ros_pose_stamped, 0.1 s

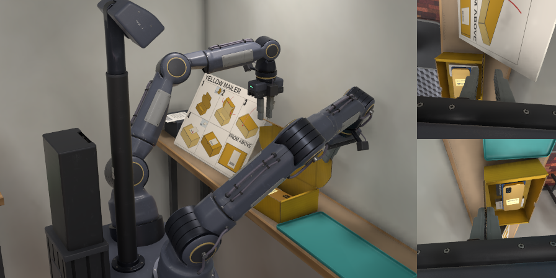R 583 -71 193, 0 46 -89, -100 -2 -1, 2. L 568 231 233, 0 0 -100, 100 5 0, 24. Base. Camera -553 -1352 939, 46 80 -38, 87 -50 -1
right_pose: {position: {x: 0.5831, y: -0.0712, z: 0.1934}, orientation: {x: -0.695, y: 0.680, z: 0.165, w: 0.166}}
right_gripper: {position: 0.0017}
left_pose: {position: {x: 0.5679, y: 0.2309, z: 0.2333}, orientation: {x: 0.689, y: 0.725, z: 0.000, w: 0.000}}
left_gripper: {position: 0.0240}
base: {forward: 0.0000, left: 0.0000, turn_left: 0.000}

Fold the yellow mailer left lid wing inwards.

right_pose: {position: {x: 0.5845, y: -0.0732, z: 0.1926}, orientation: {x: -0.704, y: 0.670, z: 0.168, w: 0.164}}
right_gripper: {position: 0.0000}
left_pose: {position: {x: 0.5635, y: 0.2292, z: 0.2325}, orientation: {x: 0.683, y: 0.730, z: 0.000, w: -0.001}}
